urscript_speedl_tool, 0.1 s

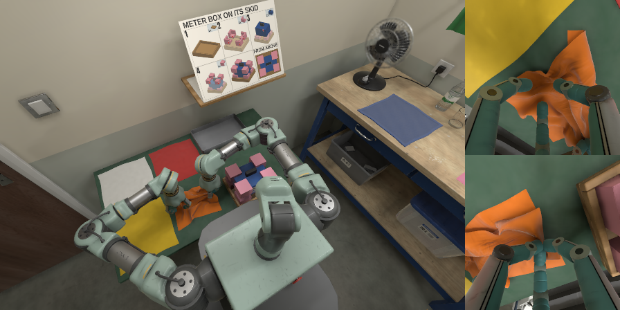R -101 948 473, -1 100 0, 86 1 -50, 0, tips 0 -7 145, 8 4 145, -7 0 144. L -246 948 405, 0 100 0, -34 0 94, 35, tips 0 26 146, 22 -12 147, -22 -13 147. Base. Camera 993, 0 81 59, 100 0 0

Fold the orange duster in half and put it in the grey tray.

speedl(in_tool([0.000, 0.000, 0.000, 0.00, 0.00, 0.00]), a=5) # right
rq_move(210) # right
set_thumb([0.000, 0.000, 0.000]) # right
set_index([0.000, 0.000, 0.000]) # right
set_middle([0.000, 0.000, 0.000]) # right
speedl(in_tool([0.009, 0.009, 0.006, 0.01, -0.01, -0.32]), a=5) # left
rq_move(189) # left
set_thumb([0.000, 0.000, 0.000]) # left
set_index([0.000, 0.000, 0.000]) # left
set_middle([0.000, 0.000, 0.000]) # left
set_base([0.000, 0.000, 0.00])
